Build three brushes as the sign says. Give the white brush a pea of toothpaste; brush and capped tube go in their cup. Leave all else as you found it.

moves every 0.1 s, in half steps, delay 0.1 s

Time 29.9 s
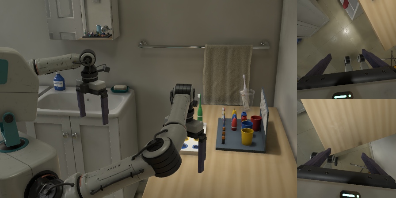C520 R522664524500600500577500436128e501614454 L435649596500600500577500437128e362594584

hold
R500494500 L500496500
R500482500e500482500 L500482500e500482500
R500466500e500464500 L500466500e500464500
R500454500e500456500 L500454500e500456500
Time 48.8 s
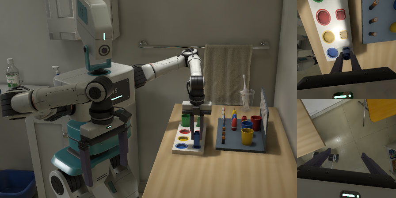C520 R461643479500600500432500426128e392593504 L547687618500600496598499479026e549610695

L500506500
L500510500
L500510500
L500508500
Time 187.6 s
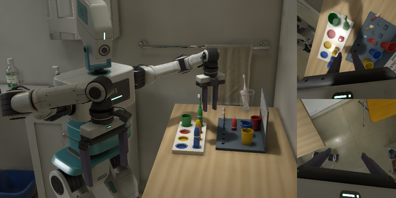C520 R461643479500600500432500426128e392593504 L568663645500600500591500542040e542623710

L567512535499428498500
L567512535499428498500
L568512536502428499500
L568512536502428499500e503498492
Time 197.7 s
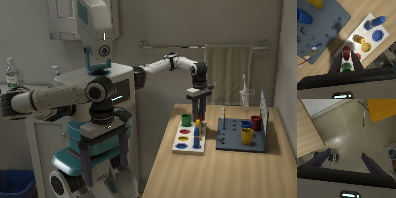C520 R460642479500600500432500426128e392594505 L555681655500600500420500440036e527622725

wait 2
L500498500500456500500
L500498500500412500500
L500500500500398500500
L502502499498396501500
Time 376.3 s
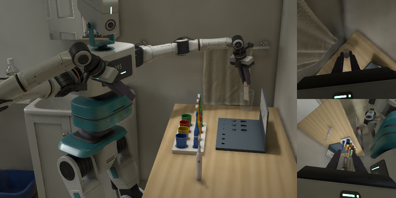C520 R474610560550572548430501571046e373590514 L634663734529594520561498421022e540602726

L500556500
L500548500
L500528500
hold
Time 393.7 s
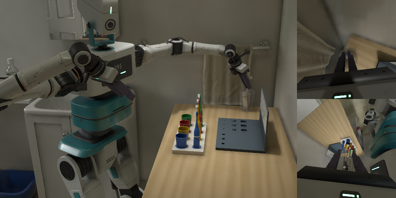C520 R474610560550572548430501571046e373590514 L639668738548586519534501406011e532604735

hold
hold
L497494500
L486474496
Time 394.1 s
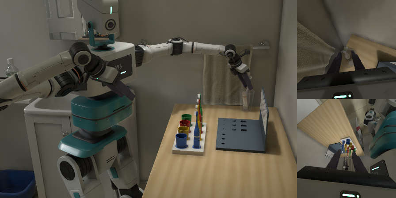C520 R474610560550572548430501571046e373590514 L639669738548586519534501406040e532604735

L474452491
L467438486
L463432485
L460430484
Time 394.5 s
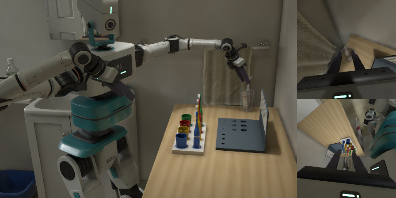C520 R474610560550572548430501571046e373590514 L633658736548586519534501406040e528602739

L461426486
L471418488
L483418493
L492434497
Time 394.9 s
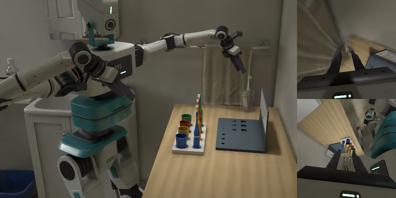C520 R474610560550572548430501571046e373590514 L626640733548586519534501406040e523600743

L499454498
L502476499
L502492499
L501498502
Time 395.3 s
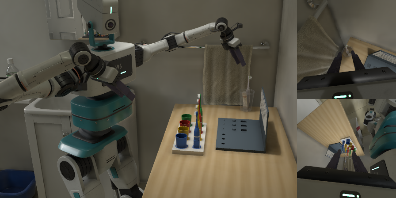C520 R474610560550572548430501571046e373590514 L625632732548586519534501406040e525599741

L501498502
hold
hold
hold
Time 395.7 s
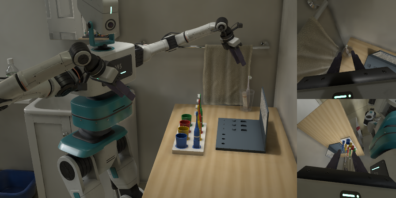C520 R474610560550572548430501571046e373590514 L625631733548586519534501406040e526599741

hold
hold
hold
hold
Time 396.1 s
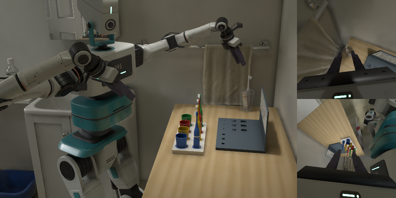C520 R474610560550572548430501571046e373590514 L625631733548586519534501406040e526599741

done
